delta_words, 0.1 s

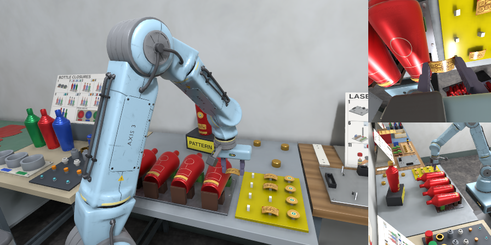R 106 395 623, 3 100 5, 93 -1 -36, 45. Base. Camera 500, -3 34 94, 100 8 0

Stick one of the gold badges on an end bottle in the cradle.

R left 42 up 19 away 13 tipaway 1 close 9 B500500500
